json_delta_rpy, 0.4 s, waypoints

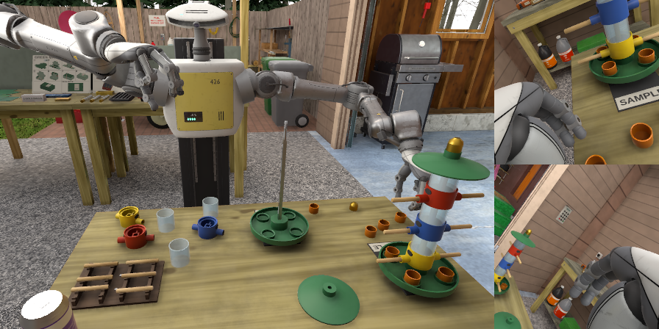R 581 -111 384, 35 36 -86, 60 62 50, 60, tips 12 13 134, 26 89 136, 7 89 135, -11 43 72. L 595 544 67, 4 -20 -98, -98 -18 0, 41, tips 14 -22 134, 26 -79 136, 7 -80 135, -11 -44 71. Base. Camera 1238 -65 513, -89 19 -41, 20 98 1

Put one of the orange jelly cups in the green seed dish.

{"right": {"position": {"x": 0.0, "y": 0.1, "z": 0.0}, "thumb": {"thumb_x": 0.2, "thumb_y": 0.8, "thumb_z": 0.1}, "index": {"index_x": 0.0, "index_y": 0.2, "index_z": 0.0}, "middle": {"middle_x": 0.0, "middle_y": 0.6, "middle_z": 0.0}, "ring": {"ring_x": 0.0, "ring_y": 0.0, "ring_z": 0.1}}, "left": {"position": {"x": 1.9, "y": -5.4, "z": -28.7}, "thumb": {"thumb_x": 0.2, "thumb_y": 0.3, "thumb_z": 0.1}, "middle": {"middle_x": 0.0, "middle_y": -0.2, "middle_z": 0.1}, "ring": {"ring_x": -0.5, "ring_y": 0.0, "ring_z": 0.1}}, "base": {"forward": 0.0, "left": 0.1, "turn_left": 0.0}}
